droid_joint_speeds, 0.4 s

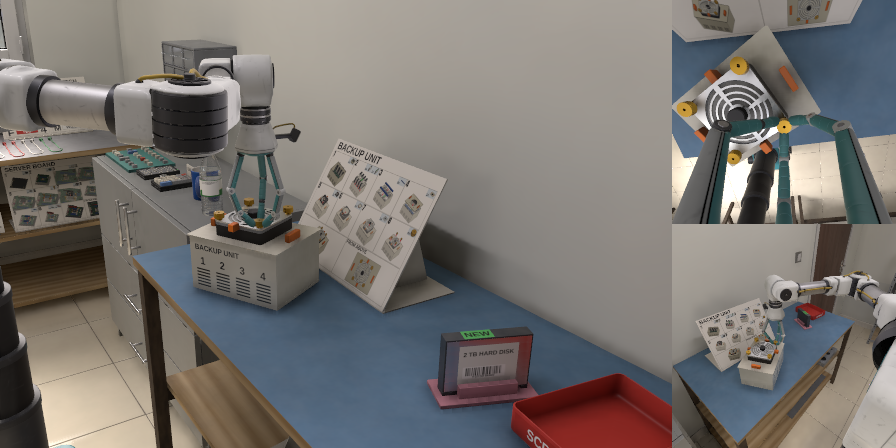R joints 86 53 -87 120 87 -91 -167, 517 -211 1000, 0 0 -100, -60 -80 0, 16, tips 0 -14 199, 13 7 199, -12 7 199. Torso joints 416. Base. Camera -35 -1371 1463, 50 79 -35, 85 -53 1

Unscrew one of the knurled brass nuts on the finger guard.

[-0.01, 0.00, 0.01, -0.01, 0.00, 0.00, 0.49, 0.92, 0.000, -0.036, 0.012, 0.045, 0.023, 0.017, -0.047, 0.021, 0.017, 0.000, 0.000, 0.000, 0.000]
